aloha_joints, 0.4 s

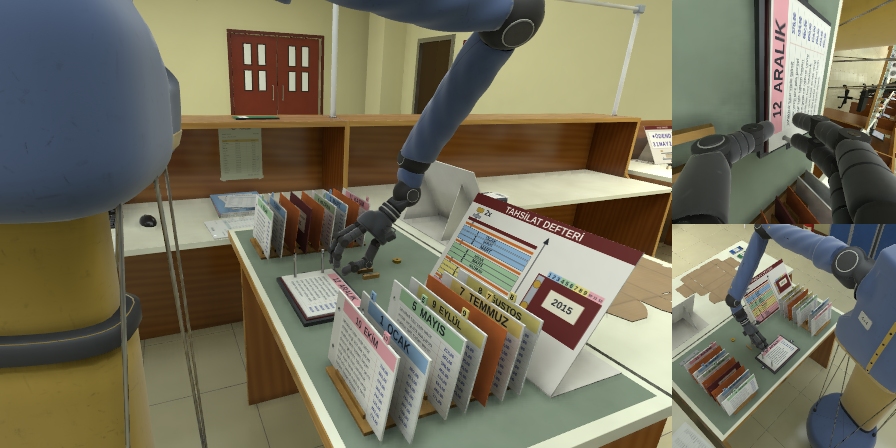R joints 51 84 -100 98 -45 35 -6, 366 -535 856, -17 68 -71, -19 68 71, 22, tips 0 -24 177, 15 20 178, -15 20 178. Torso joints 922. Base. Camera -664 -379 1333, 94 -12 -33, -12 -99 3
[0.883, 1.463, -1.740, 1.705, -0.785, 0.605, -0.102, 0.14, 0.000, -0.024, 0.177, 0.015, 0.020, 0.178, -0.015, 0.020, 0.178, 0.922, 0.000, 0.000, 0.000]

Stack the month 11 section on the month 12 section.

[0.968, 1.566, -1.645, 1.895, -0.921, 0.308, -0.022, 0.13, 0.000, -0.021, 0.177, 0.015, 0.020, 0.179, -0.015, 0.020, 0.178, 0.922, 0.000, 0.000, 0.000]
